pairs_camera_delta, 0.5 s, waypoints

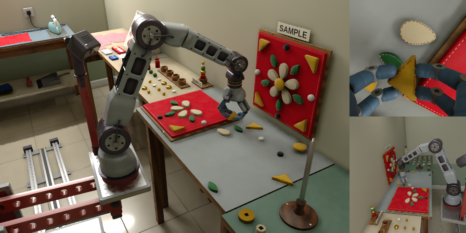R 255 3 1389, 5 87 49, -88 -20 44, 23, tips 18 -22 130, 18 17 129, -18 18 130, -18 -21 131. Base. Camera 756, -5 -87 -50

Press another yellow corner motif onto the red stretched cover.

position x=-19 y=-33 z=+76 rotation rx=+0.0 ry=-8.7 rz=-5.0 grip=-15 thumb thumb_x=+0 thumb_y=+5 thumb_z=-2 index index_x=+0 index_y=-9 index_z=-4 middle middle_x=+0 middle_y=-11 middle_z=-5 ring ring_x=+0 ring_y=+14 ring_z=-6
